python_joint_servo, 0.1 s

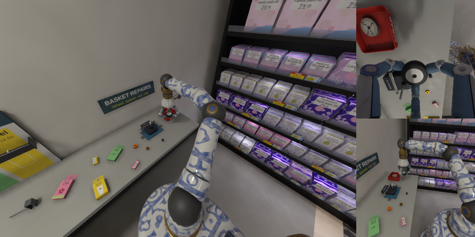R joints 77 59 84 77 -60 91 -144, 487 -311 126, 1 -1 -100, -80 60 -2, 46, tips 0 -34 137, 26 15 132, -25 14 132. Torso joints 479. Base. Camera -1 91 651, 53 -53 -66, -71 -71 0
arm.servo_j([1.337, 1.035, 1.474, 1.350, -1.041, 1.592, -2.510])
arm.gripper.move(0.046)
arm.move_thumb(0.000, -0.034, 0.137)
arm.move_index(0.026, 0.015, 0.132)
arm.move_middle(-0.025, 0.014, 0.132)
torso.move(0.479)
base.move(0.000, 0.000, 0.000)

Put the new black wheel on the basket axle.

arm.servo_j([1.248, 1.022, 1.484, 1.368, -1.029, 1.597, -2.401])
arm.gripper.move(0.031)
arm.move_thumb(0.000, -0.023, 0.134)
arm.move_index(0.014, 0.008, 0.127)
arm.move_middle(-0.014, 0.008, 0.126)
